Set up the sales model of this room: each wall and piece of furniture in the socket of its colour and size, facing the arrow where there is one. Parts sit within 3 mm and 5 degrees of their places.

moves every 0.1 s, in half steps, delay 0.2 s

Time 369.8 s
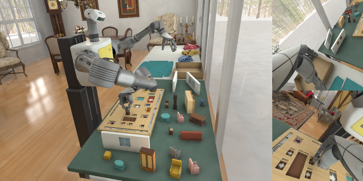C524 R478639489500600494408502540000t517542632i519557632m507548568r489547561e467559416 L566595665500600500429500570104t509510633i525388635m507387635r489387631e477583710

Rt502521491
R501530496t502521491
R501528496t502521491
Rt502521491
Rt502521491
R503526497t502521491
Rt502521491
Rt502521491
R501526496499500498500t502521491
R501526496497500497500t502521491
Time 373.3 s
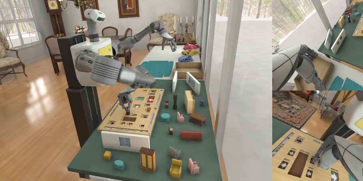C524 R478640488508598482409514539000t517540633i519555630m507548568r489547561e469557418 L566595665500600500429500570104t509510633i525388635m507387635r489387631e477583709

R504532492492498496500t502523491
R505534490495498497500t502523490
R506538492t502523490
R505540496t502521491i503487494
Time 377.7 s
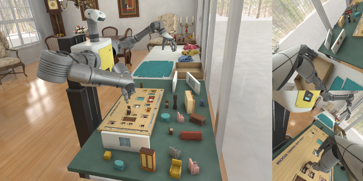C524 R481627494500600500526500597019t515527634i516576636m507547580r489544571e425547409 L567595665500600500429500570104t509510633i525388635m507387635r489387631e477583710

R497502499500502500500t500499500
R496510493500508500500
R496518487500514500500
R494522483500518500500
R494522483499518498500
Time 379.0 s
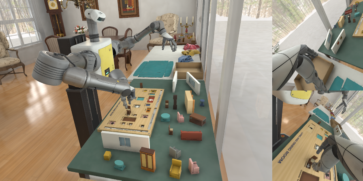C524 R480637491500600500539500592020t515526634i516576636m507547580r489544571e423549408 L567595665500600500429500570104t509510633i525388635m506387635r489387631e477583710

R498524501
R498508501
hold
hold
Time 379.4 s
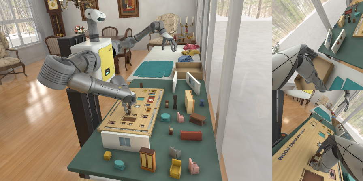C524 R480642491500600500538500592020t515526634i516576636m507547580r489544571e426552408 L567595665500600500429500570104t509510633i525388635m506387635r489387631e477583710

Rt500502500i499498500
Rt501504500i500496500
hold
Rt500503500i500496500
Rt500503500i500496500
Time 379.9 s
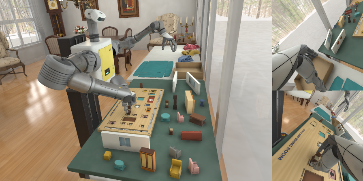C524 R480642491500600500538500592016t515528634i516574636m507547580r489544571e426552408 L567595665500600500429500570104t509510633i525388635m507387635r489387631e477583710

Ri500496500
Rt500503500i500496500
Rt500503500i500496500
Rt500503500i500496500
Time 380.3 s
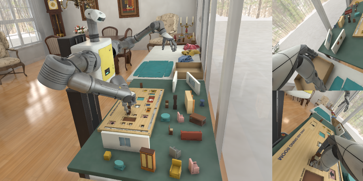C524 R480642491500600500538500592010t516532634i517569636m507547580r489544571e426552408 L567595665500600500429500570104t509510633i525388635m506387635r489387631e477583710

Rt500503500
Rt502508498i502490497m500500499r500500499
Rt504518494i504480492m500500497r500500497
Rt505526490i505473488m500500496
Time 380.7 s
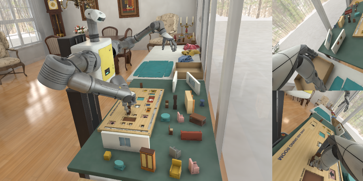C524 R480642491500600500538500592006t516534634i517566636m507547579r489544571e426552408 L567595665500600500429500570104t509510633i525388635m506387635r489387631e477583710

Rt505526490r500500497
R497494499t503527490i504474489m500500497r500500497
R497482499500498500500t503527490m500500497r500500497
R496480493502492499500t503527490m500500497r500500497
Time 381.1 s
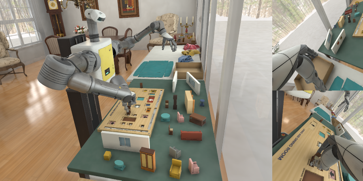C524 R480641491500600500538500592005t516535634i517564635m507547575r489544567e426552408 L567595665500600500429500570104t509510633i525388635m507387635r489387631e477583710

R493486485502484499500t503527489m500500497r500501497
R494498481502482499500t503527489m500500497r500501497
R493510485502486499500t503527489m500500497r500501497
R495514491502492499500t503526490i505473488m500500497
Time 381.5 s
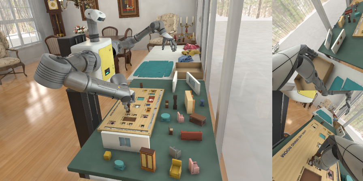C524 R479639488500600501528499596005t516535634i517565635m507548571r489545563e422551408 L567595665500600500429500570104t509510633i525388635m507387635r489387631e477583710

Rt502526490m500501497r500501498
Rt503526490
Rt502526490r500501499
Rt503526490
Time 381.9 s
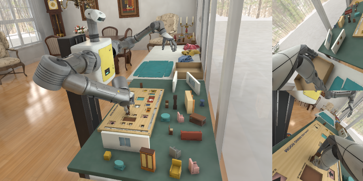C524 R479640487500600502526498597005t516535634i518565635m507548568r489546560e422552408 L567595665500600500429500570104t509510633i525388635m507387635r489387631e477583710

R498500501t503526490
R498504501499504498500t503526490
R500506500499506498500t503526490
R497508499t503526490
R497506499t503526490
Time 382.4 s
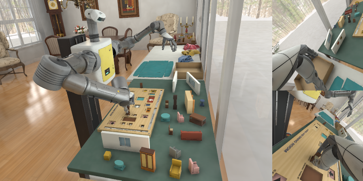C524 R479642488501600502529498596005t516535634i518565636m507549568r489546560e422552408 L567595665500600500429500570104t509510633i525388635m507387635r489387631e477583710

Rt503526490
Rt503526490
Rt503526490
Rt503526490
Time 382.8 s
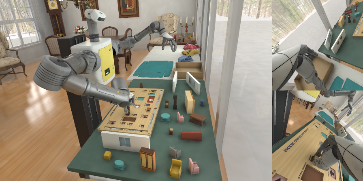C524 R479642488501600502529498596005t516535634i518565636m507549568r489546560e422552407 L567595665500600500429500570104t509510633i525388635m507387635r489387631e477583710

Rt503526490
R498500501t503526490
R498504501t504526490
R497508499t504526490
R499506498t504526490
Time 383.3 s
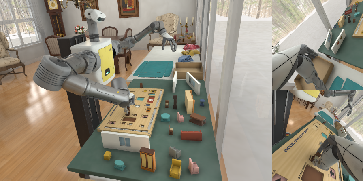C524 R479642488501600501529498596005t516535634i518565635m507549568r489546560e423553407 L567595665500600500429500570104t509510633i525388635m506387635r489387631e477583710

Rt504526490
Rt504526489
Rt504526489
Rt503520493i503479492
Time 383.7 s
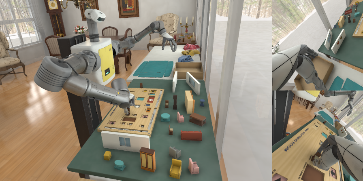C524 R479643488501600502529498596005t516535634i518565635m507549568r489546560e423553407 L567595665500600500429500570104t509510633i525388635m507387635r489387631e477583710

R497500499500502500500t501507498i501493498
Rt500499500i499500500
Ri499501500
Rt500499500
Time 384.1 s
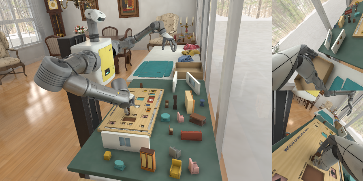C524 R479643487501600502529498596008t516534634i518567636m507549568r489546560e423553407 L567595665500600500429500570104t509510633i525388635m506387635r489387631e477583710

Ri500500499
Rt500498500i500502500
Rt499493500i500507500m500499503r500499503
R498496501t499492500i499508500m500499506r500498506
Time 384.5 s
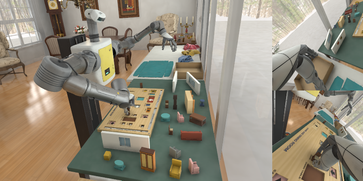C524 R479644487501600501529498596011t516532634i518569636m507549568r489546560e423553407 L567595665500600500429500570104t509510633i525388635m506387635r489387631e477583710

R498484501t499495500m499500506r500497507
R500468500i499502500m499500507r500498507
R503450501500498500500m500500506
R514442506m500500502r500500503e499474504
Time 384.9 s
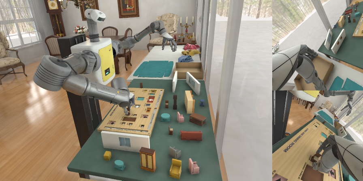C524 R479640488501600502530498596020t514526634i517576636m507548575r489543568e421551408 L567595665500600500429500570104t509510633i525388635m507387635r489387631e477583710

R540452514m500500502
R571468523500498500500m500500502
R596486532r500500501
R611496538498498501500
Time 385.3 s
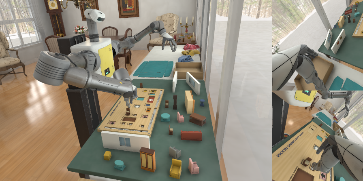C524 R490630491501600501528499596020t514525634i516576636m507547579r489543571e428549408 L567595665500600500429500570104t509510633i525388635m507387635r489387631e477583710

R616500540498496501500
R618502542
R618502542499498498500
R615504538499498498500e609516545
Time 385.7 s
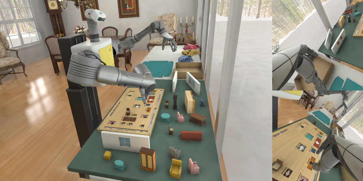C524 R513630499499600501526500597020t514525634i516576636m507547580r489543571e456553413 L567595665500600500429500570104t509510633i525388635m507387635r489387631e477583710

R607510537499498498500
R592520531499498496500
R561528520
R530526509
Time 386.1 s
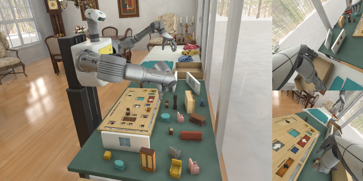C524 R535633507499600500524501597020t514525634i516576636m507547580r489543571e477557423 L567595665500600500429500570104t509510633i525388635m506387635r489387631e477583710

R509518501501500497500
R501506497
hold
hold
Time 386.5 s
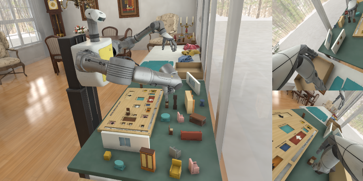C524 R540636508500600500524500597020t514525634i516576636m507547580r489543571e481561425 L567595665500600500429500570104t509510633i525388635m507387635r489387631e477583710

hold
hold
R495498497
hold
hold
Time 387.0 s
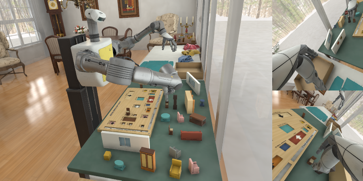C524 R540636508500600500524500597020t514525634i516576636m507547580r489543571e480560424 L567595665500600500429500570104t509510633i525388635m507387635r489387631e477583710

hold
R497518499
R497536497500498500500
R497544497
R497540499500498500500
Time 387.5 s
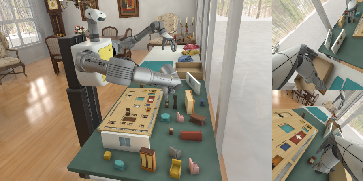C524 R540639508500600500524500597020t514525634i516576636m507547580r489543571e481563425 L567595665500600500429500570104t509510633i525388635m507387635r489387631e477583710

R498524501
R497508499
hold
hold
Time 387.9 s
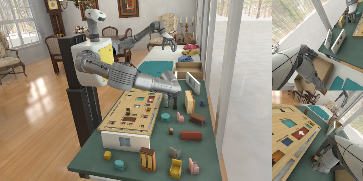C524 R540646508500600500522500597020t514525634i516576636m507547580r489543571e482566425 L567595665500600500429500570104t509510633i525388635m507387635r489387631e477583710

Ri500497500
Rt501504501i500494500
Ri500494500
Rt501504500i500494499
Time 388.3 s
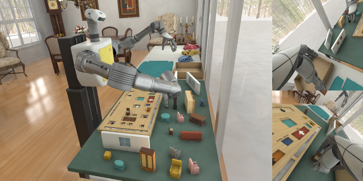C524 R540646508500600500522500597019t514526634i517574636m507547580r489543571e482566425 L567595665500600500429500570104t509510633i525388635m507387635r489387631e477583710

Rt501505500i500494500
Rt501505500i500495500
Rt501504500i501495500
Rt500504499i501495499
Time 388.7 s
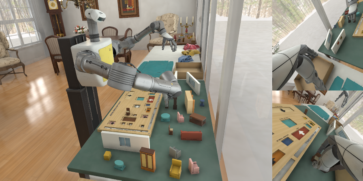C524 R540646508500600500522500597009t515532635i517566636m507547580r489543571e482566425 L567595665500600500429500570104t509510633i525388635m506387635r489387631e477583710

Rt501515495i502485494m500500498r500501498
Rt502525491i504476490m500500496r500500497
R497496499t503528489i505473488r500500497
R497480499t503528489m500500497r500500497
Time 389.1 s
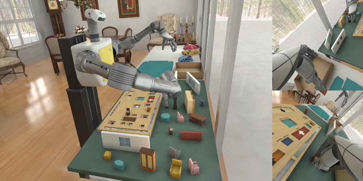C524 R540646508500600500522500597007t516533634i517564635m507548579r489544570e482566425 L567595665500600500429500570104t509510633i525388635m507387635r489387631e477583710

R497462499t503527489m500500497r500500497
R492444494t503527490m500500497r500500497
R478436490t503527490m500500497r500501497
R446448475500502500500t503527490m500500497r500501497
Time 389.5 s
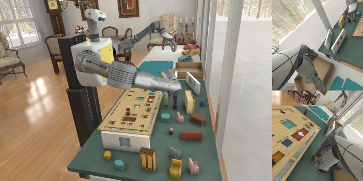C524 R539639508500600500522500597005t516534634i518564635m507548574r489543566e480562424 L567595665500600500429500570104t509510633i525388635m507387635r489387631e477583710

R414470461t503527490m500500497r500501497
R391490449503502501500t503527490m500500497r500501497
R377502443503502501500t503527490m500500497
R371506439503502501500t503527490m500501498r500501498
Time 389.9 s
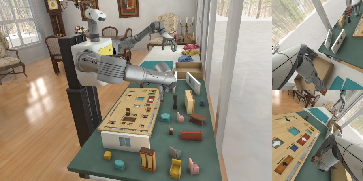C524 R527632502501600500524500597006t516534634i518564635m507548571r489545562e465555416 L567595665500600500429500570104t509510633i525388635m507387635r489387631e477583710

R373508440503502501500t503527490r500501499
R385518449501502502500t503527490
R402528458501502502500t503527490r500501500
R436534472t503527490
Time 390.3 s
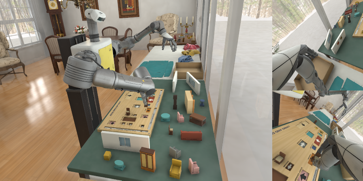C524 R498634489501600501526498597006t516534634i518564635m507549568r489546560e436553408 L566595665500600500429500570104t509510633i525388635m507387635r489387631e477583710

R470534485t503527490
R490522495t503527490
Rt503527490
R498500501t503527490
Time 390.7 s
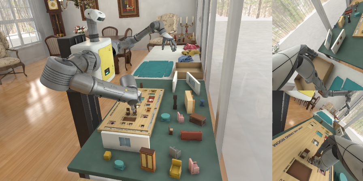C524 R489640485500600502526498596006t516534634i518564635m507549568r489547560e428554407 L567595665500600500429500570104t509510633i525388635m507387635r489387631e477583710

Rt503527490
Rt503527490
Rt503527490
Rt503527490
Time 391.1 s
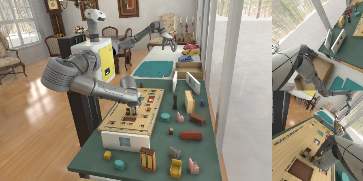C524 R489640485500600502526498597006t516534634i518564635m507549568r489547560e428554407 L567595665500600500429500570104t509510633i525388635m507387635r489387631e477583710

R500500500t503527490
Rt503527490
Rt503527490
Rt503527490
Rt503527490
R497500499500502500500t503527490
R498502501501506497500t504527490
R498506501501506497500t504527490
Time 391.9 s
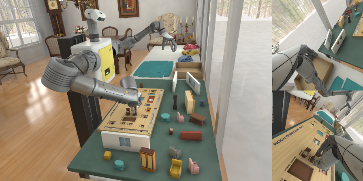C524 R489640485500600502526498596006t516534634i518564635m507549568r489547560e429554407 L567595665500600500429500570104t509510633i525388635m506387635r489387631e477583710

R498508501t504527490
R498508501t504527490
Rt504527490
Rt504527490
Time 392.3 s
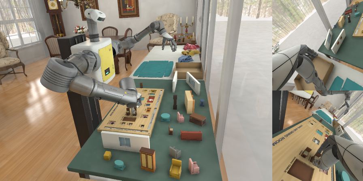C524 R489642485501600502529498596006t516534634i518564635m507549568r489547560e429555407 L567595665500600500429500570104t509510633i525388635m507387635r489387631e477583710

Rt504527490
Rt504527490
R497502499t504527490
R497506499t504527490
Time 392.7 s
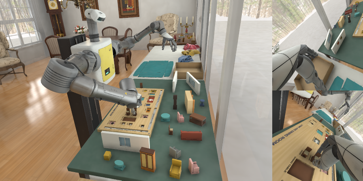C524 R489642485501600502529498596006t516534634i518564635m507549568r489547560e429555407 L567595665500600500429500570104t509510633i525388635m507387635r489387631e477583710

R498506501t504527490
Rt504527490
Rt504527490
Rt504527490
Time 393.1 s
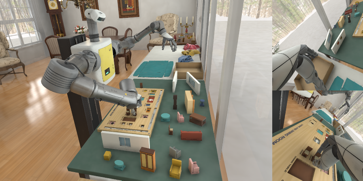C524 R489643485501600502529498596006t516534634i518564635m507549568r489547560e429555407 L567595665500600500429500570104t509510633i525388635m506387635r489387631e477583710

hold
Rt502514496i502486495
Rt500501500i500499500
Rt500499500i500501500
hold
Rt500500499i500501500
Rt500500499
R497498499t499496500i499505500m500500501
Rt499494500i499508499m500501504r500498505
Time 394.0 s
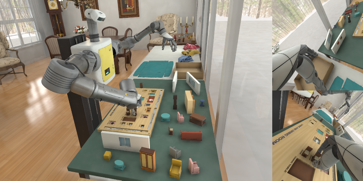C524 R489643485501600502529498596010t516532634i517567636m507549568r489547560e429555407 L567595665500600500429500570104t509510633i525388635m507387635r489387631e477583710

R497490499t499495501m500498507
R498476501t500499500i500503500m500499504r500499506
R503458501m499499506r500499506
R507442502t500501500m499500506r500499505
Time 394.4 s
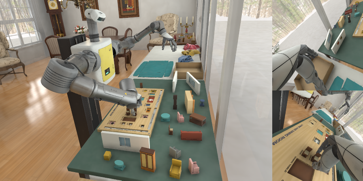C524 R489640485501600502529498596018t515527634i517574635m507548574r489545566e428554407 L567595665500600500429500570104t509510633i525388635m507387635r489387631e477583710

R526440508i499499500m500499504r500499504
R558450517m500500502e554488506
R588464524498498501500m500500501
R608474528
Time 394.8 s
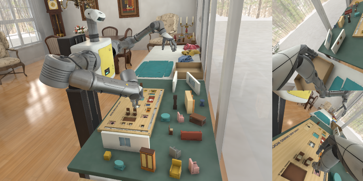C524 R498629488501600502529498596017t515527634i516574635m507547579r489544571e431550408 L566595665500600500429500570104t509510633i525388635m507387635r489387631e477583710

R615480532
R615480532500498500500
R615480532
R617480532497500499500
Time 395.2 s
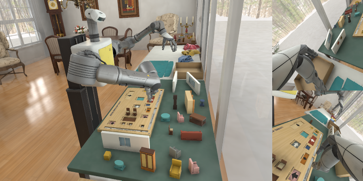C524 R520625493500600501527499596017t515527634i516574635m507547580r489544571e455552413 L567595665500600500429500570104t509510633i525388635m507387635r489387631e477583710

R613486531497500499500
R602494528
R578504521499498496500
R550512513
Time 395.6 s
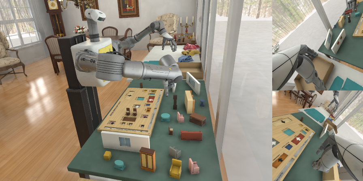C524 R544622500499600500527500596017t515527634i516574635m507547580r489544571e476555422 L567595665500600500429500570104t509510633i525388635m507387635r489387631e477583710

R525514505499500498500
hold
hold
R497500499
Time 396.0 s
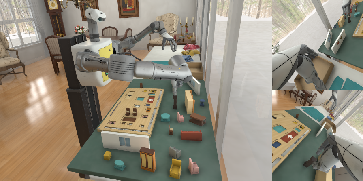C524 R552624502499600500526500597017t515527634i516574635m507547580r489544571e482557426 L567595665500600500429500570104t509510633i525388635m507387635r489387631e477583710

R497500499
R497508499
R497520499
R497530497
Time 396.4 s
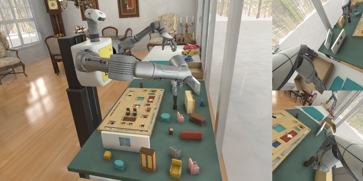C524 R552625502500600500526500597017t515527634i516574635m507547580r489544571e482558426 L567595665500600500429500570104t509510633i525388635m507387635r489387631e477583710

R497532497
R496526499
hold
hold
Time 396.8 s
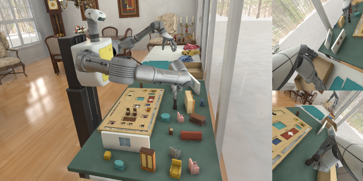C524 R552632502500600500526500596017t515527634i516574635m507547580r489544571e483561426 L567595665500600500429500570104t509510633i525388635m507387635r489387631e477583710

R497498499
hold
Rt500503500i500496500
Rt501505500i500495500
Ri501495500
Rt501504500i501495500
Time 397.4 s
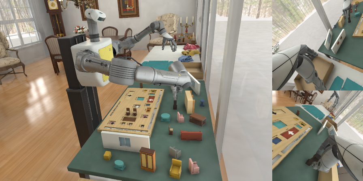C524 R552632502500600500526500597014t515529634i516572636m507547580r489544571e483561426 L567595665500600500429500570104t509510633i525388635m507387635r489387631e477583710

Rt500504500i500495500
Rt501504500i500495500
Rt500504500i500495500
Rt500504499i501495498
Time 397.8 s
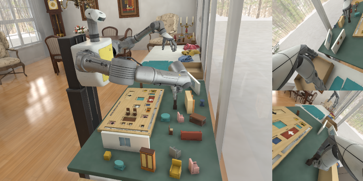C524 R552632502500600500526500597006t516534634i517566636m507547580r489544571e483561426 L567595665500600500429500570104t509510633i525388635m507387635r489387631e477583710

Rt501514495i502485494m500500498r500500497
Rt502525490i504476489m500500496
R497490499t503528489i505474489r500500497
R495474497500498500500t503527489m500500497r500500497
